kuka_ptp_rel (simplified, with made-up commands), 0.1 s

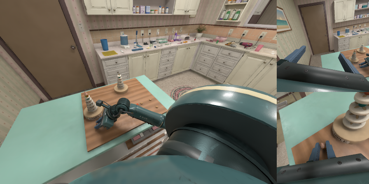R joints 11 28 -26 118 -135 66 -15, 450 -83 891, 45 59 -67, 79 -61 0, 21. L joints -3 58 69 136 -84 72 -14, 338 367 1315, 93 -35 -7, -35 -86 -38, 110. Torso joints 424. Base. Head -43 40. Camera 91 -58 1362, 56 -52 -64, -68 -73 0

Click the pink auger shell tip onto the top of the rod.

R: PTP_REL {A1 -0.05, A2 -0.01, A3 -0.03, A4 -0.05, A5 -0.03, A6 -0.07, A7 -0.03}
R: GRIP(14.8)
